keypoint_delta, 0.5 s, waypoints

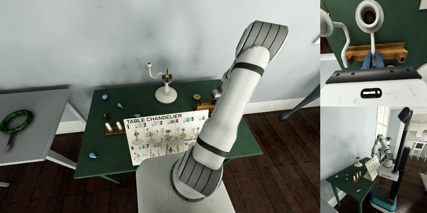R 383 712 552, 1 100 1, -99 1 -12, 12. Base. Head -10 54. Camera 1568, 0 81 59, 100 0 0

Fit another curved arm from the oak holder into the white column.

R499474500488501498512501500 B500500500
